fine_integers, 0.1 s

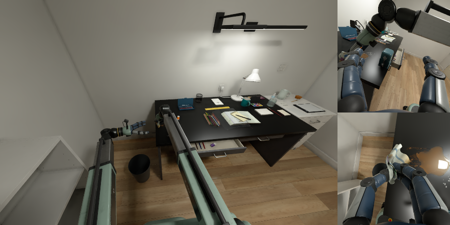R 840 -6 849, 46 22 -86, 19 -97 -14, 0, tips 0 -7 147, 12 5 147, -12 5 149. L 641 92 973, 21 -97 -7, -94 -22 25, 126, tips 0 75 145, 12 -74 147, -12 -74 147. Camera 47 -9 1535, 80 -9 -60, -11 -99 0
84048,-620,84854,-28559,-2167,-7255,0,0,-702,14668,1152,451,14683,-1151,450,14853,64142,9152,97282,15131,-9297,11485,12610,0,7516,14544,1152,-7410,14652,-1151,-7410,14652

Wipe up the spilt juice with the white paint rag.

84827,-3917,83255,-28758,-3747,-7667,21,0,548,14096,1152,-240,14379,-1151,-727,14349,64137,9151,97283,15128,-9301,11487,12610,0,7516,14544,1152,-7410,14652,-1151,-7410,14652
